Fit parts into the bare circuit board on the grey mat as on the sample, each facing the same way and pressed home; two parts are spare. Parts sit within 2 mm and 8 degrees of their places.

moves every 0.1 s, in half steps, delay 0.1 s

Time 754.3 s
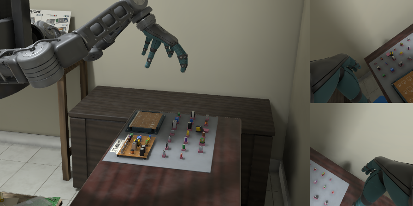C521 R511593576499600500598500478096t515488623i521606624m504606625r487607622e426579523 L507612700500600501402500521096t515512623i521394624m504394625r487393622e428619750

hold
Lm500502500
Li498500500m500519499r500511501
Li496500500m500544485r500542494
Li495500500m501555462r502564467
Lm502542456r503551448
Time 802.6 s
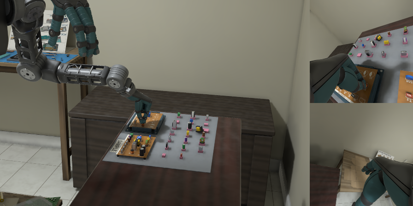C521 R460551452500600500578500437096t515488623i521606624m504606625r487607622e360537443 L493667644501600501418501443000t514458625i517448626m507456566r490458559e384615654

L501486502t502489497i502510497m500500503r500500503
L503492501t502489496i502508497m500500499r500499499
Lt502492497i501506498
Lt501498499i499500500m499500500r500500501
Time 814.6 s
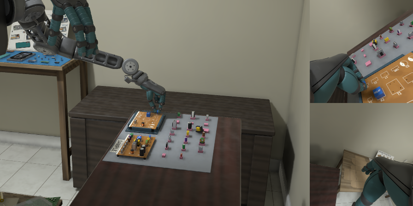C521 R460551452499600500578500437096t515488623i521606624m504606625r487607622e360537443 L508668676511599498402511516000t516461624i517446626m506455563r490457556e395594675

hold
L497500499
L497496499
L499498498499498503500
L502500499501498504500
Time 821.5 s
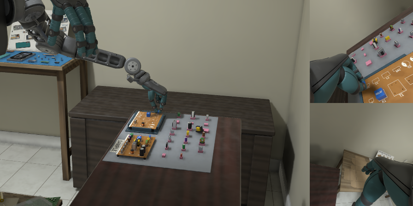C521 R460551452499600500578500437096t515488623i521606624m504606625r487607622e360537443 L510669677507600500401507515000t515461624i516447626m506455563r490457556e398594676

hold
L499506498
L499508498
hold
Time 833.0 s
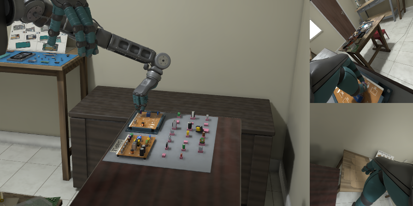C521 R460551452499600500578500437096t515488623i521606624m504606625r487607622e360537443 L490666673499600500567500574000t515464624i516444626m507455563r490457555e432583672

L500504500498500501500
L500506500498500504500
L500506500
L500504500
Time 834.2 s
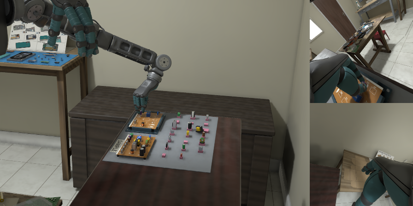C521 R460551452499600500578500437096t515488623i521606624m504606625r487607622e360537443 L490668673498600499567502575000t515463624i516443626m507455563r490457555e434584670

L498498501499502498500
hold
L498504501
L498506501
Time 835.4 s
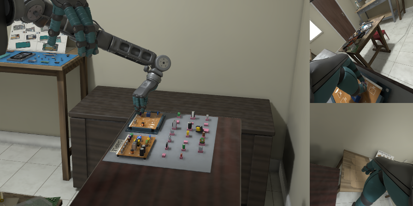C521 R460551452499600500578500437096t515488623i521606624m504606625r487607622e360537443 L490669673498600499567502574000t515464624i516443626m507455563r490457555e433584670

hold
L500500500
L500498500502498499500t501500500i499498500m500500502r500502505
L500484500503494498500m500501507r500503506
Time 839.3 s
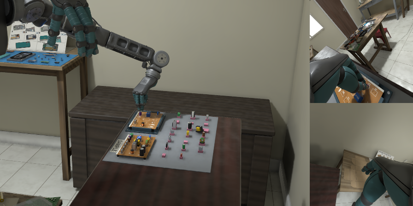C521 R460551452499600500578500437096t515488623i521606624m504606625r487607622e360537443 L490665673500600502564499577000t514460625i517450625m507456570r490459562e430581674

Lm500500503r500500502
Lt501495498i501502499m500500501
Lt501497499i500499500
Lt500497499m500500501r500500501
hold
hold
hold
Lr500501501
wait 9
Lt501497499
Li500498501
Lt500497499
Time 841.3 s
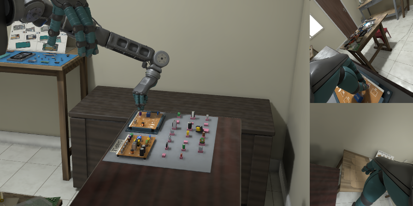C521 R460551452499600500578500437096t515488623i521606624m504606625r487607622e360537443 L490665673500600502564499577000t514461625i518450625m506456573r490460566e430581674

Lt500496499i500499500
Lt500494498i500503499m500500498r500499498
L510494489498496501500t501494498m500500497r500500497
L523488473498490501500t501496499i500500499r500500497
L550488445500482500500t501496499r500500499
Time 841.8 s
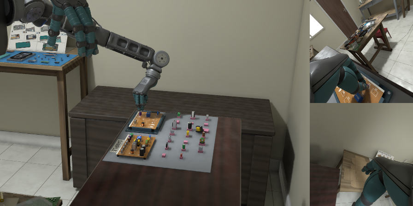C521 R460551452499600500578500437096t515488623i521606624m504606625r487607622e360537443 L491665672500600501563499578000t514460624i517450625m506456572r490459564e431582673

L572494420500472500500
L584496402500466500500t501498499i500497501m500500501
L588500397500466500500t500504499i499491501m500500502r500500502
L587502400500466500500t501509500i499487501m500500503r500500503
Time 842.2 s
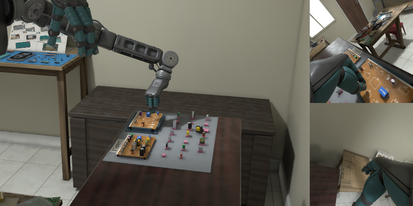C521 R460551452499600500578500437096t515488623i521606624m504606625r487607622e360537443 L505663657499600501547499588000t514461625i518450625m506456571r490460563e438585667

L585506404499466498500t500509500i498489500m500500503
L567510423499474498500i499493499
L545512449501484497500t500502500
L524508475501492497500t501500500
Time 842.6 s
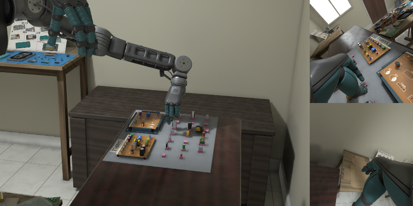C521 R460550452499600500578500437096t515488623i521606624m504606625r487607622e360537443 L522665637499600501525499597007t514469624i516438626m506457574r490460566e448590654

Li499500500
Lt500499500
L499500503500500500500t500499500
L500500500
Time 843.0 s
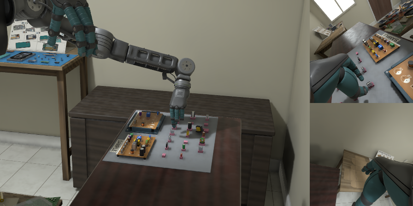C521 R460551452499600500578500437096t515488623i521606624m504606625r487607622e360537443 L525666634500600501521499598007t515469624i515437626m506456574r490460566e450591651

Lt500499500
L493510497
L485522495
L485526495
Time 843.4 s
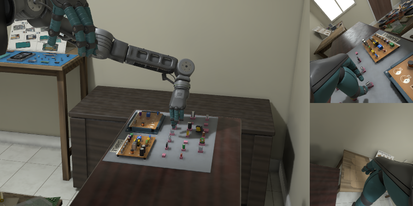C521 R460551452499600500578500437096t515488623i521606624m504606625r487607622e360537443 L524667633500600501521499598006t515468624i515437626m506456574r490460566e450592651

L493524497t500498500i501504500
L502518499t500496500i501505500
L502512499i501505500
Lt500496500i501506500
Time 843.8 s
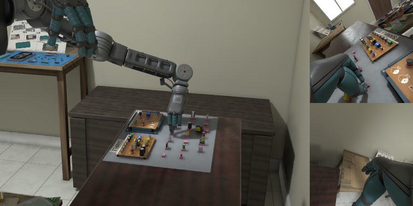C521 R460551452499600500578500437096t515488623i521606624m504606625r487607622e360537443 L523672633500600501521499598002t515466624i516441626m506456574r490460566e449594650

Lt500496500i500506500
Li500506499
Lt500498499
Lt501494498i502508497m500500498r500500498
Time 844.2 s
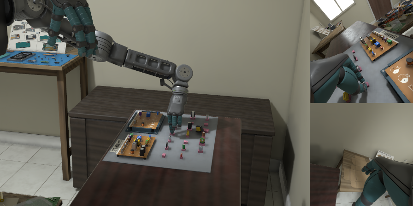C521 R460551452499600500578500437096t515488623i521606624m504606625r487607622e360537443 L523672633500600501521499598000t515464625i516445626m506456574r490460566e449594649

L499490503t501491497i502510496m500500497r500500497
L499478503500498500500m500500497
L493466504500492500500t501490497m500500497r500500497e480484539
L486460504498484501500i501509497m500500497r500500497
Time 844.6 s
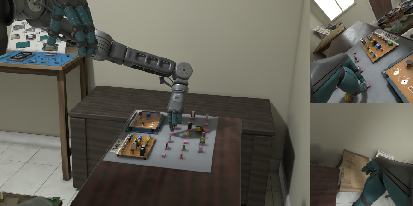C521 R460551452499600500578500437096t515488623i521606624m504606625r487607622e360537443 L522669633500600501520499598000t515464624i517446626m506456571r490460563e448593651

L474464508497472502500m500500497e443494559
L465476509496460501500t501491497m500500497r500500497e420520553
L458484513496452501500e400536541
L452492517497442499500m500500497r500499497e389534539
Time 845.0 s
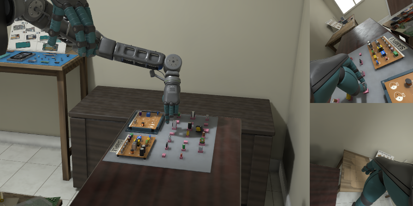C521 R460551452499600500578500437096t515488623i521606624m504606625r487607622e360537443 L517662634500600499496501600000t515463624i516446626m507456568r490459560e436593663

L448496520497436499500
L444498520496434501500m500500497r500499498
L445500519494432499500
L446500516496432498500
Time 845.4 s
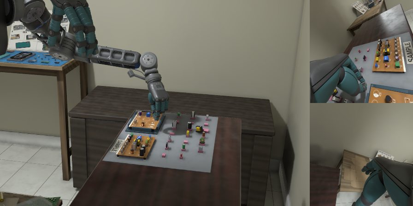C521 R460551452499600500578500437096t515488623i521606624m504606625r487607622e360537443 L505661639501600497450503587000t515463624i516446626m507456565r490458557e412599670

L444500517498434497500m500499498r500499499
L446502516498434497500
L446508516496434498500
L449520514498436497500e402536442
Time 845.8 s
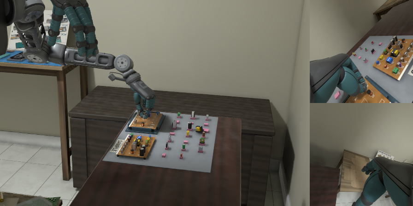C521 R460551452499600500578501437096t515488623i521606624m504606625r487607622e360537443 L494661642506600497415506552000t515463624i516446626m507455563r490457556e386601669

L453530512498442497500e418542430
L466528506499458498500e445528445
L480522506502476499500e470516465
L494510506502490499500e488508482
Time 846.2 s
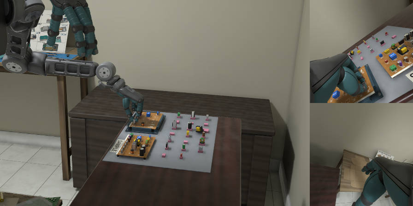C521 R460550452499600500578500437096t515488623i521606624m504606625r487607622e360537443 L484667645509600499402509516000t515463624i516446626m507455562r490457556e368609656

L498504501500496500500e497504495
Le501500502
hold
L500500500501500502500
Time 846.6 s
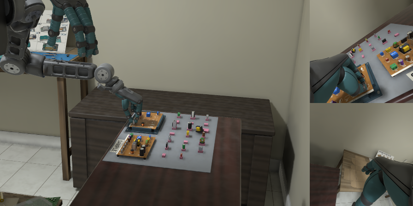C521 R460551452499600500578500437096t515488623i521606624m504606625r487607622e360537443 L484667645509600499401509514000t515463624i516446626m507455562r490457556e367609655

L502506499503500505500e509500506
L503508498502500506500e513496513
L502506499501498504500e510492515
L500506500e504490514
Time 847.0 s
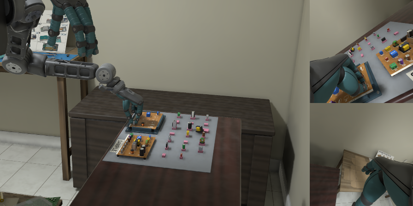C521 R460551452499600500578500437096t515488623i521606624m504606625r487607622e360537443 L485669645506600500401506514000t515463624i516446626m507455562r490457556e369609656

L499506498
L499506498
L500504500
hold
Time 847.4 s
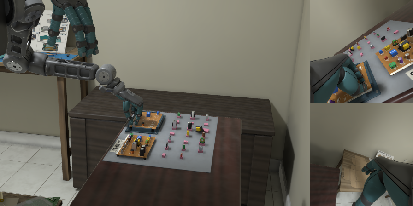C521 R460551452499600500578500437096t515488623i521606624m504606625r487607622e360537443 L484670645506600500401506513000t515463624i516446626m507455562r490457556e370608658

L500500500
hold
Lt501494498i501506498
L500502500t500499500i500501500
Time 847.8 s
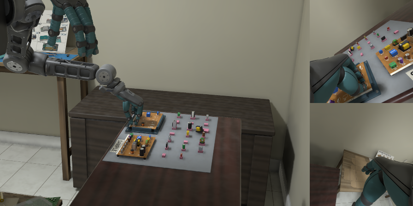C521 R460551452499600500578500437096t515488623i521606624m504606625r487607622e360537443 L484670645506600500401506514000t515463624i516446626m507455562r490457556e370608658

Lt500502500i500498500
Lt500504500i500497500
hold
hold
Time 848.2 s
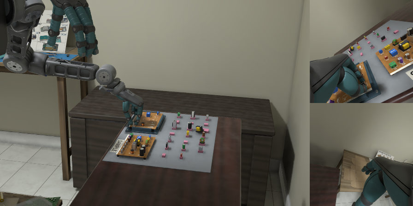C521 R460551452499600500578500437096t515488623i521606624m504606625r487607622e360537443 L484670645506600500401506514002t515466624i516443626m507455562r490457556e370608658

hold
L500484500500496507500
L498470501502494513500t500496501i500506500m500501512r500502510
L501476502501496509500
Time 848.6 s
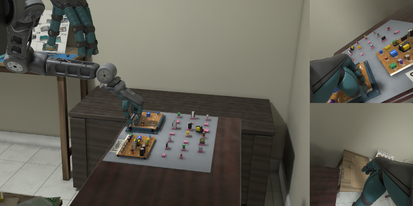C521 R460551452499600500578500437096t515488623i521606624m504606625r487607622e360537443 L484668645502600500401502512003t515467624i516443626m507455563r490457556e370608658

Lt501495500i501506499
Lt500494499r500500503
Lt500494500
Lt500495500i500501500
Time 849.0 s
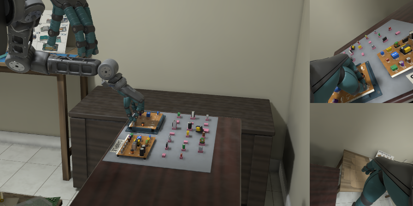C521 R460551452499600500578500437096t515488623i521606624m504606625r487607622e360537443 L484666645500600501401500510000t515461624i517448625m507456574r490459566e371608659

Lt500497499i500503499
L500502500t501495498i501507498m500500498r500500498
L502504499m500500497r500500497
L502506499m500500497r500500497
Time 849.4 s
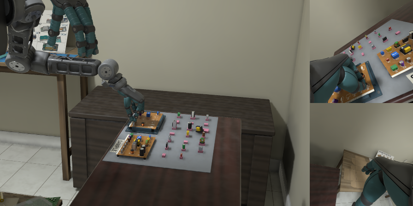C521 R460551452499600500578500437096t515488623i521606624m504606625r487607622e360537443 L484666645500600501401500510000t515460625i517449626m507456573r490459565e371608659

L497514499m500500497r500500497
L490524499m500500497
L487530499t501493498i501507498r500499498
L483538499t501491497i501508497
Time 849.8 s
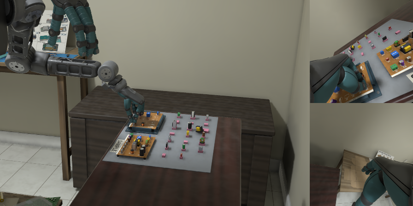C521 R460550452500600500578500437096t515488623i521606624m504606625r487607622e360537443 L485668645501600501401501511000t515461625i517451625m507456569r490459561e371608658

L480536499501498504500m500500499
hold
Lr500500499
L481536500
L481532500
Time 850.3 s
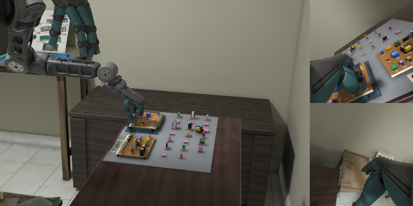C521 R461551452500600500578500437096t515488623i521606624m504606625r487607622e360537443 L485668645502600501401502510000t514461625i517451625m507456568r490458560e370608657

L488510500
L498488501
L501486502
L503490501t501491497m500500499
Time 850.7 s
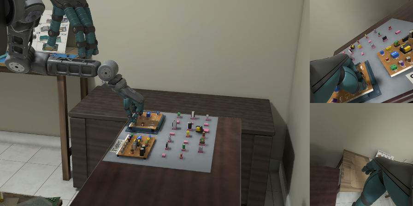C521 R460551452499600500578500437096t515488623i521606624m504606625r487607622e360537443 L484666645500600501400499510000t515460624i517450625m507456568r490459560e372608659

Lt502490497i502509497m500500498r500500499
L500500500t502488496i502511496
L503498498t502487496i502512496m500500498r500499498
L516492487500490500500t501488496m500499498r500499498
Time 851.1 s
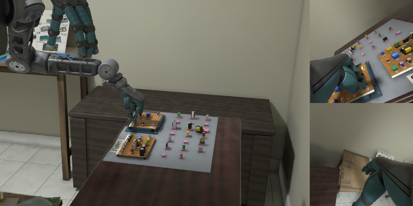C521 R460550452499600500578500437096t515488623i521606624m504606625r487607622e360537443 L484666645499600501400499510000t515460624i517450625m507456566r490458559e372608659

L531488475500478500500i501510496
L556492451500460500500t501494499i500504499m500499498r500499498
L581496430500444500500t501496498i501502499m500501500r499500500e584574414
L597498417500434500500t501499499i500499500m500501503r500501502e609572397
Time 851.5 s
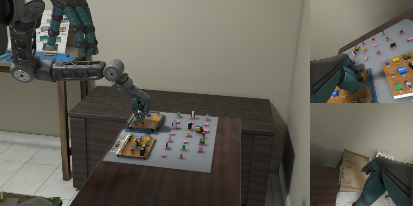C521 R460551452499600500578500437096t515488623i521606624m504606625r487607622e360537443 L493664637499600501401499488000t514460625i517449625m507455564r490457557e378616651

L600498415500430500500t501505499i500494500m500500506r500502506e623556388
L602500414500430500500t501509500i499490500m499499507r501502507e631534390
L602500414502430499500t500508500m500500506r500501507e640510396
L602498414503430501500i499494500m500500502e640490389
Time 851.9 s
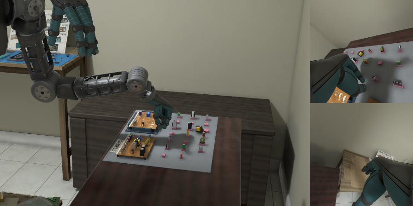C521 R460551452499600500578500437096t515488623i521606624m504606625r487607622e360537443 L515664619499600500420499440002t515465624i516442625m506455571r490460563e403628628

L598498416502432499500m500500502r500500502e639468380
L589500425502438499500m500500501e624450390
L579502434502446499500
L565504446500456500500m500501501
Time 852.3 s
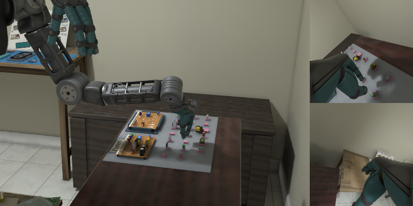C521 R460550452499600500578500437096t515488623i521606624m504606625r487607622e360537443 L535664602499600501457500410006t515468624i516438625m506456573r490460566e432622604

L548508457500466500500t500499500
L528510474500478500500
L511508491
hold
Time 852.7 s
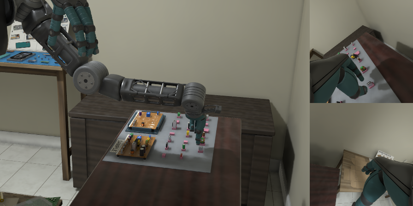C521 R460550452499600500578500437096t515488623i521606624m504606625r487607622e360537443 L544665594499600501478501402005t515468624i516438625m506456574r490460566e450608592

hold
hold
L508512502
L514524507
